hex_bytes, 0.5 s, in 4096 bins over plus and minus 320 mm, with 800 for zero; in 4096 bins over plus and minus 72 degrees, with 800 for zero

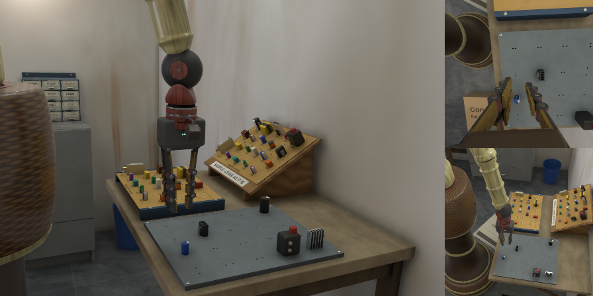R -80 316 841, 0 100 1, 91 0 42, 27. Camera 412, 1 23 97, 100 -4 0

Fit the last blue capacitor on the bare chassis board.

69F7D18DF800800800CBB
